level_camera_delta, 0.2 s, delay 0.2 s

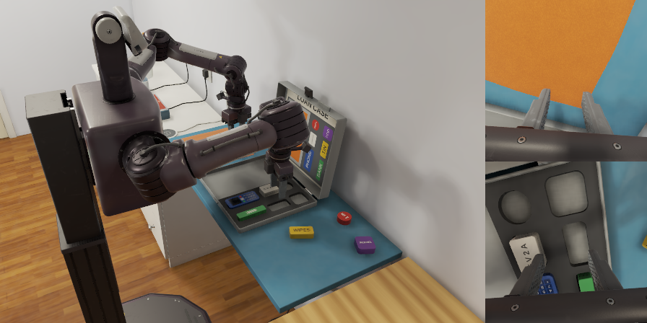R 113 812 1063, 0 100 0, 34 0 -94, 56. L -24 806 1391, 0 100 0, 76 0 65, 40. Base. Camera 1700, 0 55 83, 100 0 0

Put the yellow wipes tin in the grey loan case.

R537500417500521500500 L500500500500500500500
